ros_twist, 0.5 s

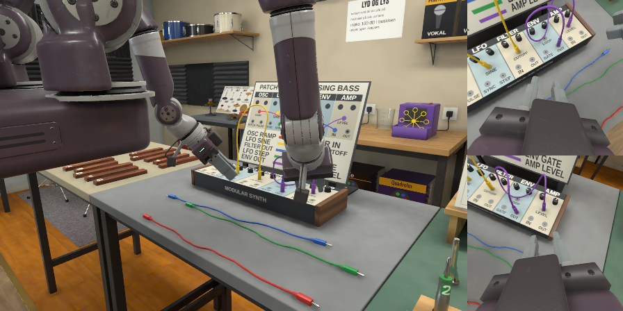R 488 -254 115, 65 27 -71, 52 -84 15, 32. L 456 -33 113, 55 -38 -74, -65 -76 -9, 29. Base. Camera -130 -599 363, 71 67 -25, 68 -73 -2

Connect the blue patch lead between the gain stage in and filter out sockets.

right_twist: {linear: {x: -0.070, y: -0.053, z: 0.001}, angular: {x: -0.91, y: 0.52, z: 0.58}}
right_gripper: {position: 0.032}
left_twist: {linear: {x: -0.063, y: 0.180, z: 0.002}, angular: {x: 0.83, y: 0.52, z: -0.43}}
left_gripper: {position: 0.032}
cmd_vel: {linear: {x: 0.000, y: 0.000}, angular: {z: 0.000}}
